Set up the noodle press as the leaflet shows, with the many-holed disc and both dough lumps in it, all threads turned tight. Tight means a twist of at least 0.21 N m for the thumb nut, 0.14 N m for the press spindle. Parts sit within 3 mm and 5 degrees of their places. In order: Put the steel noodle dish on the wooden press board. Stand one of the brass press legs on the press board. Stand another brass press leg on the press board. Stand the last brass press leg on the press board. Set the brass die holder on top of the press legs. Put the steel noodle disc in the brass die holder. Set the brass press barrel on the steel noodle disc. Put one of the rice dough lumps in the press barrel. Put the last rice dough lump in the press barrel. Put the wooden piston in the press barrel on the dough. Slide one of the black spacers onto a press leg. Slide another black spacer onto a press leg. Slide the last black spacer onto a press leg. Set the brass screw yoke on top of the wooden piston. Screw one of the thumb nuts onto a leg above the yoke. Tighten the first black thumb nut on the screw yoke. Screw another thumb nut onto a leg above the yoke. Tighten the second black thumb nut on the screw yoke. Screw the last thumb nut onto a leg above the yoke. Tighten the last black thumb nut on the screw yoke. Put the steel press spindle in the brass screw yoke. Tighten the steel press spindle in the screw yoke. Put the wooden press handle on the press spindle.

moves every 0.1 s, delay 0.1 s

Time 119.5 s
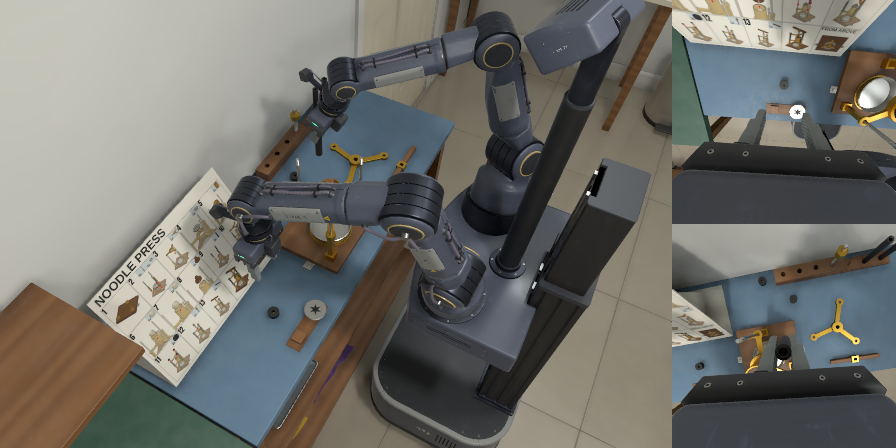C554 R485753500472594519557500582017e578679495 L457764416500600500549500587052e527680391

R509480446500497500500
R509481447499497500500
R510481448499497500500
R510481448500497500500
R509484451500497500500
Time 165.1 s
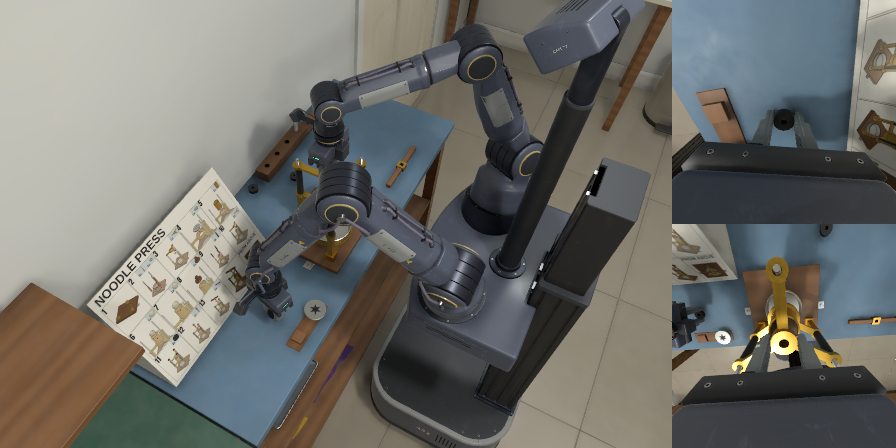C554 R493761477500600500549500587038e568683490 L457819416500600500428500570029e501696411

L501499500
hold
hold
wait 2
R502495500 L501495500
R502490502500500500496 L502489501500499500500
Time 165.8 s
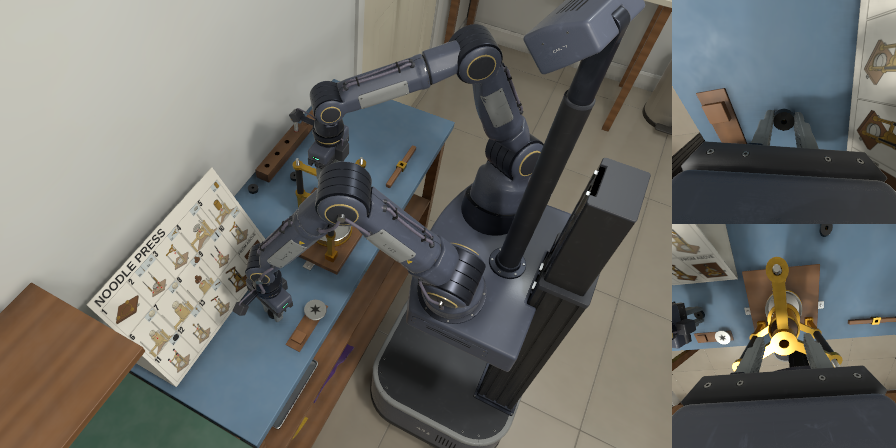C554 R493761477500600500549500587056e568683490 L457819416500600500428500570029e501696410

R504484509 L504480504500497500500
R507481519 L507473508500494500500
R512483533 L512466512500489500500
R516490544 L516462516500484500500
R518497551 L518461519500481500500
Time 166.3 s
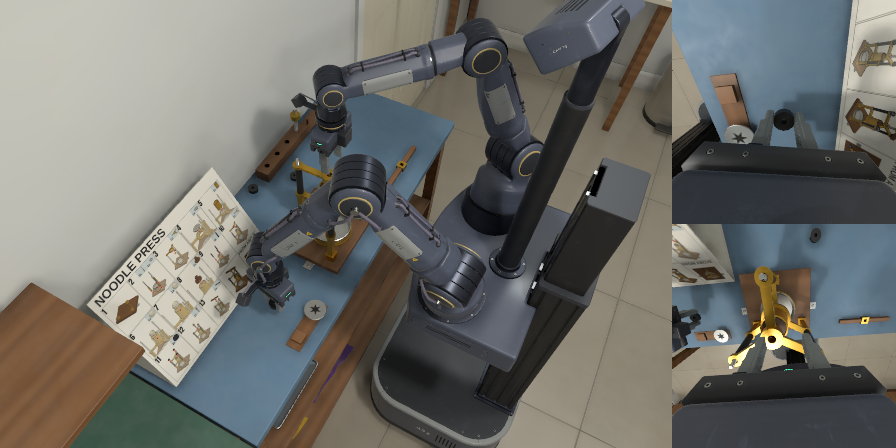C554 R495754484500600500549500587052e572681494 L459809418500600500422500563029e509689410

R518500555 L519460521500480500500
R519502556 L520460521500480500500
R519502557 L520460521500480500500
R519502556 L519461520500480500500
R519502555 L519461520500480500500
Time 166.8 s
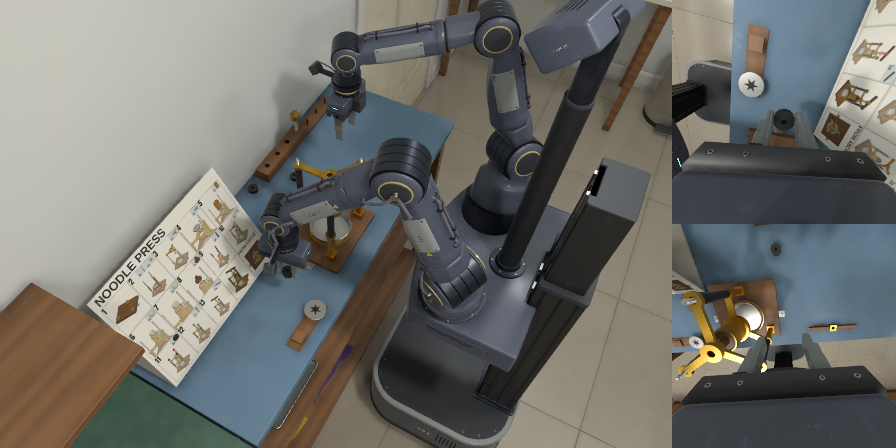C554 R504754512500600500549500587052e581678506 L469789428499600500406499533029e526679409

R519503555 L519461520500480500500
R519503555 L520460520500480499500
R517502550 L519461520500480499500
R515501545 L519461520500480500500
R511501533 L519462520499480500500
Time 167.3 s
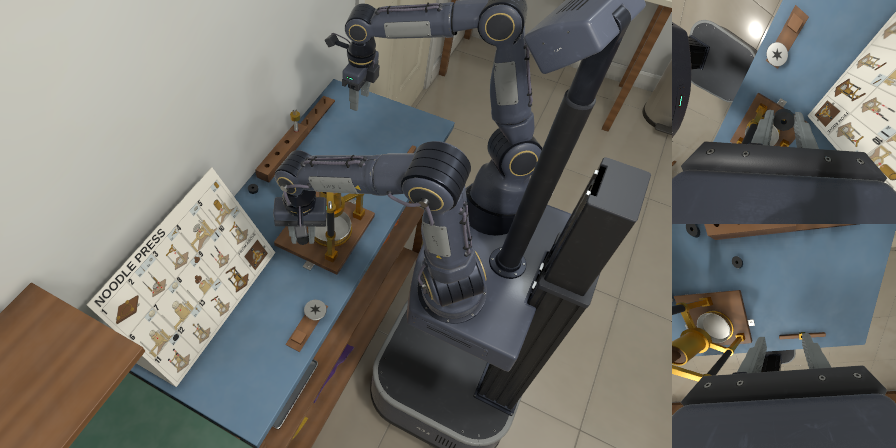C554 R513756540500600500549500587052e586679515 L478769439500600500400500498029e539675402

R508501521 L520464520500479500500
R504500510 L519471521500479500500
L519479520500480500500
L518489518500481499500
L516496516500483499500
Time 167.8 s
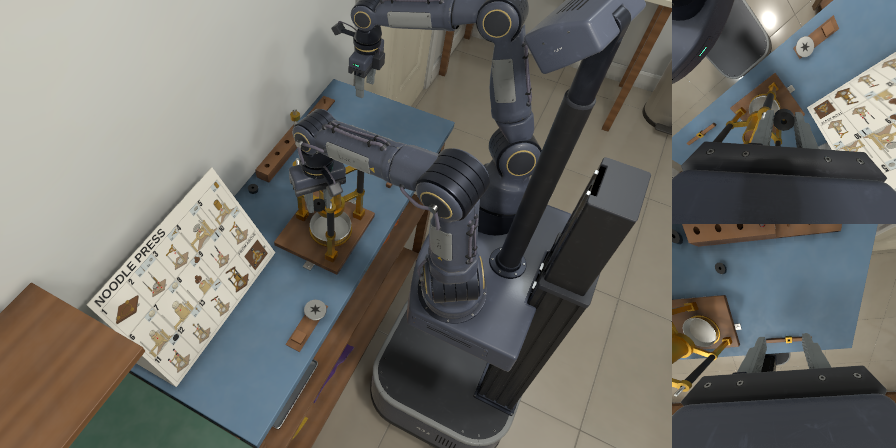C554 R517756550500600500549500587052e586680518 L488753449499600500407499463029e544675398

L512501512500488500500
L508502508500492500500
L505501503
L502500500
hold
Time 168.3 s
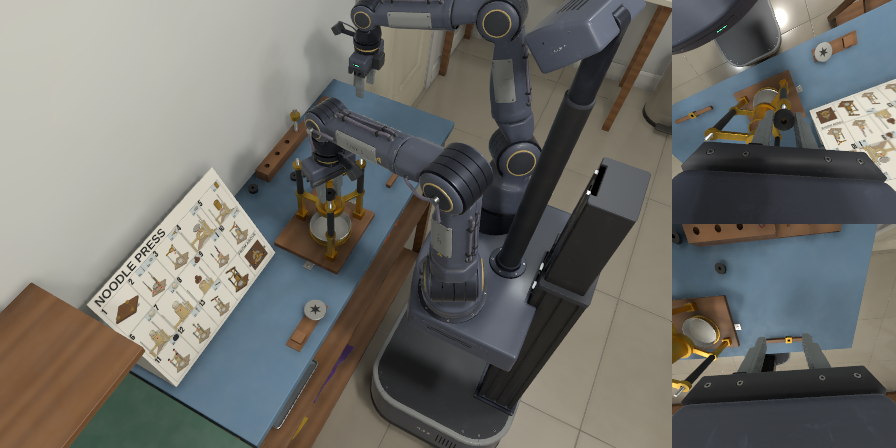C554 R517756550500600500549500587052e586680518 L493752455500600499416500445029e545674400

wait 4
L501500498
hold
hold
hold
L501502500
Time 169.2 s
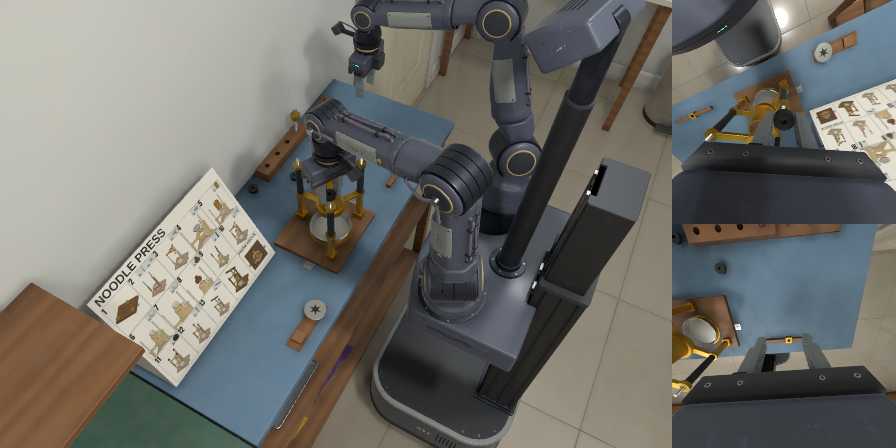C554 R517756550500600500549500587052e586680518 L493753455500600499416500446029e545674400

L501505500
L501508500501500501500
L501510500
L501508499
L501505499e502500507
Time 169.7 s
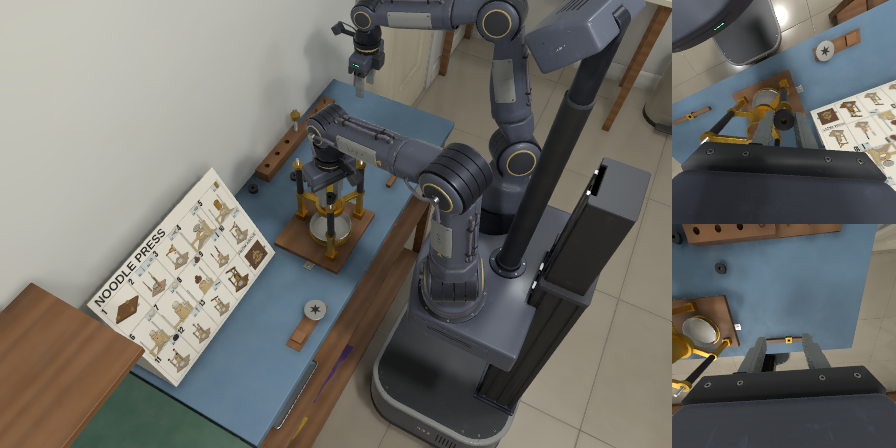C554 R517756550500600500549500587052e586680518 L493756455499600500416500446029e545674400

Le502500506
L501500500
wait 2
L501504500
L501508500
L501507499
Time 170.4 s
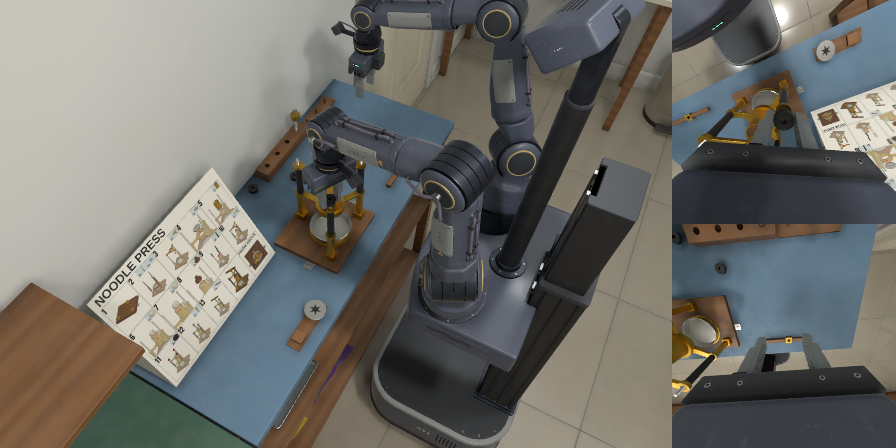C554 R517756550500600500549500587052e586680518 L493758455499600500416500446029e546674402

L501504499500504500500
L500502499500524500500
L500501500500546500500
L501501499500557500500
L501501499500561500500
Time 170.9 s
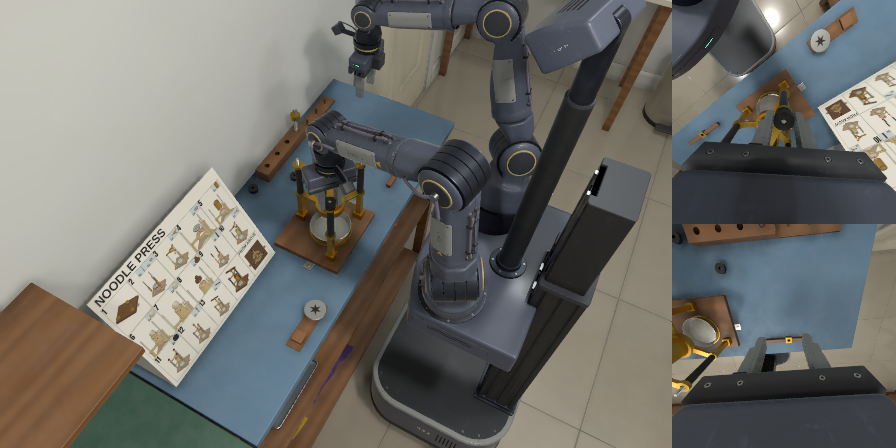C554 R517756550500600500549500587052e586680518 L493760455500600500403500474029e544674402

L501501499500561500500
L501501500500562500500
L501501500500562500500
L501501499500562500500
L501501499500561500500
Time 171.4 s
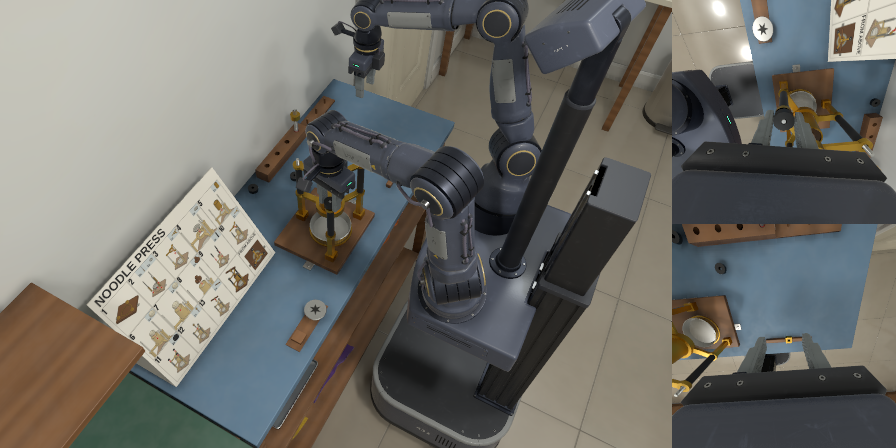C554 R517756550500600500549500587052e586680518 L493760455500600500432500573029e541675399

L501501499500562500500
L501501499500561500500
L501501499500562500500
L501501499500562500500
L501501499500561500500
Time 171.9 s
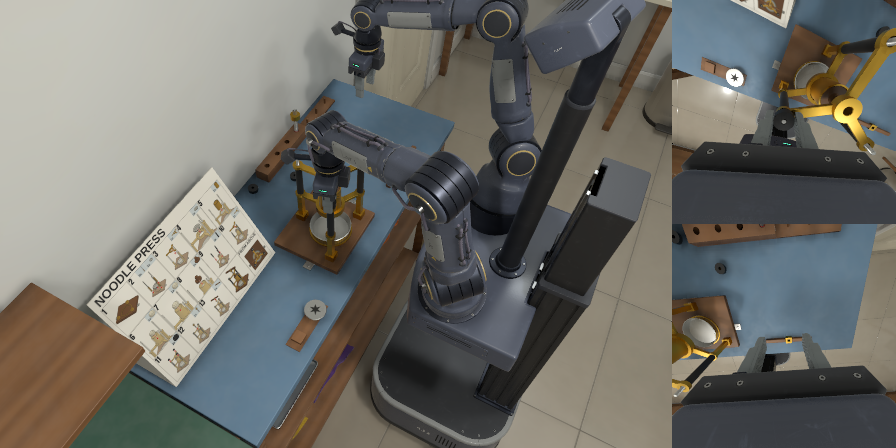C554 R517756550500600500549500587052e586680518 L493760455500600500531500595029e539676397

L501501499500561500500
L501501499500561500500
L501501499500561500500
L501501499500562500500e499500500
L501501499500561500500
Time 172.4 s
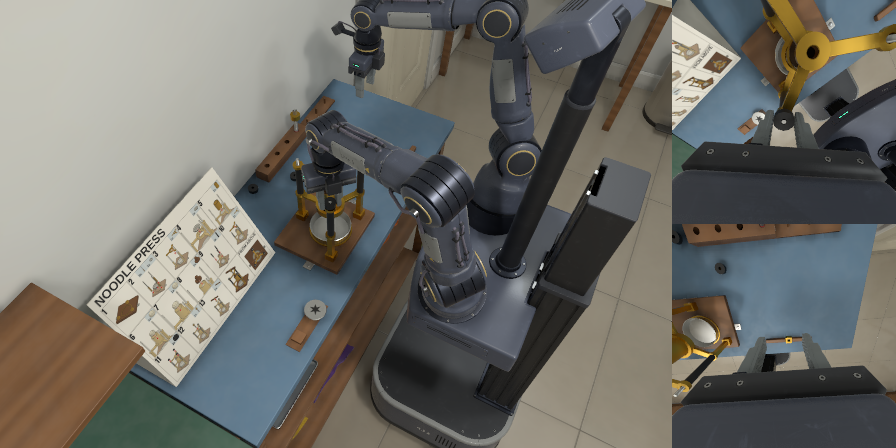C554 R517756550500600500549500587052e586680518 L493760455500600500598500518029e537676395

L501501499500562500500
L501501499500562500500
L501501499500561500500
L501501499500561500500
L501501499500562500500
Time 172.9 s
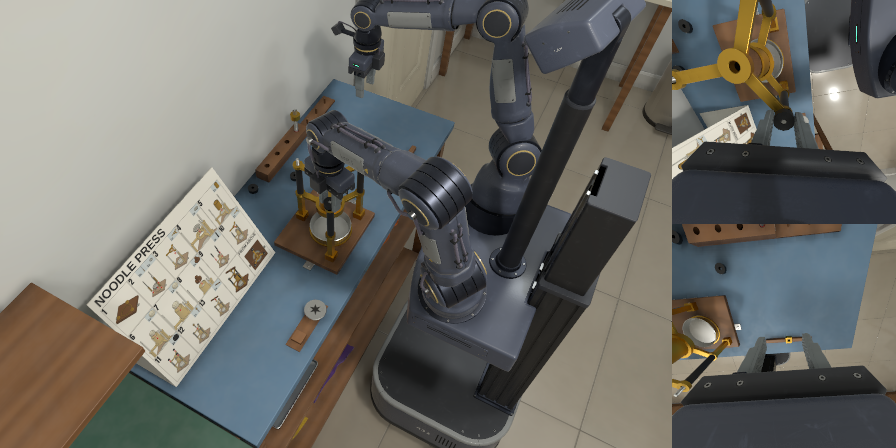C554 R517756550500600500549500587052e586680518 L493760455500600500563500422029e536677395

L501501499500562500500
L501500499500561500500
L501500499500561500500
L500501499500556500510
L500500499500536500500
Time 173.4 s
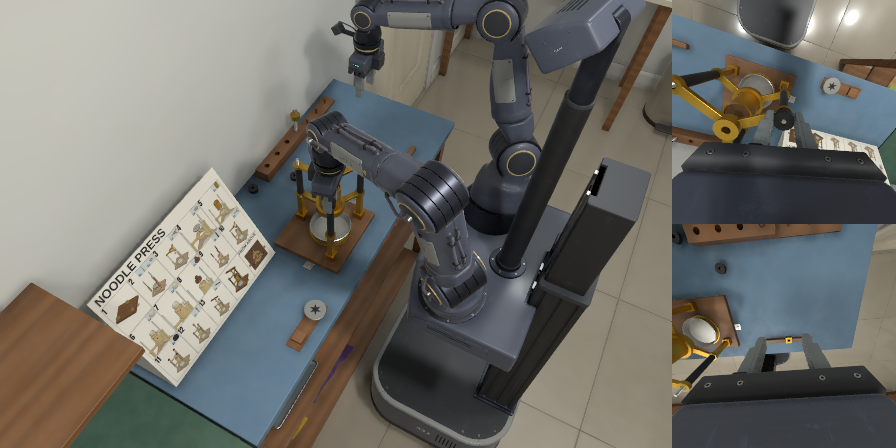C554 R517756550500600500549500587052e586680518 L493760455500600500460500408029e535677393

hold
hold
L502500500500500500500
hold
hold
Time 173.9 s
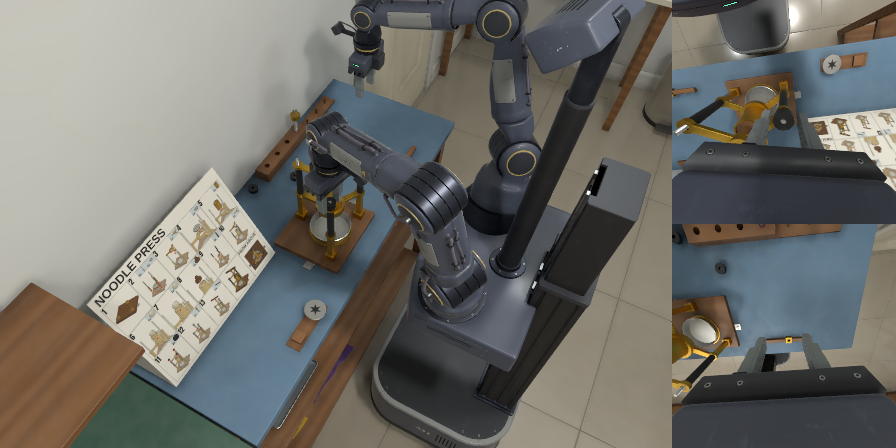C554 R517756550500600500549500587052e586680518 L493761455500600500433500426039e535677393

L500499499
hold
L501499499500496500500
L501499499500476500500
L501500500500454500500
L501500500500443500500e504498505
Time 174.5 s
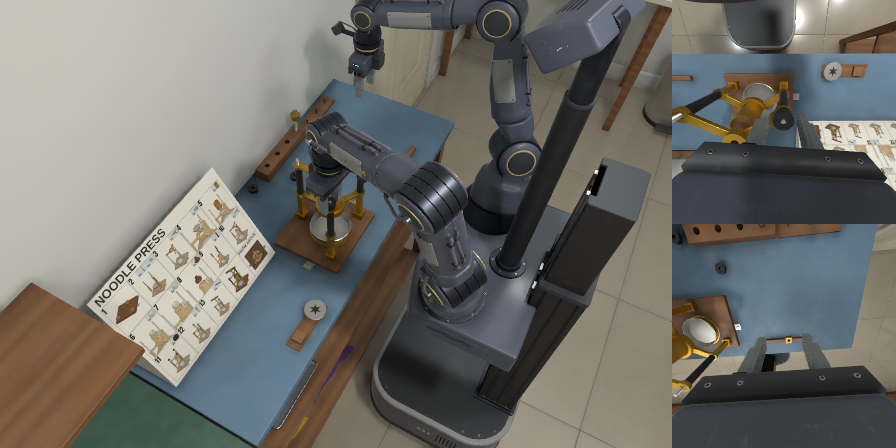C554 R517756550500600500549500587052e586680518 L493760455500600500451500413039e535677393

L501500500500440500500
L501499499500440500500
L501499499500440500500
L501499499500439500500
L501499499500440500500
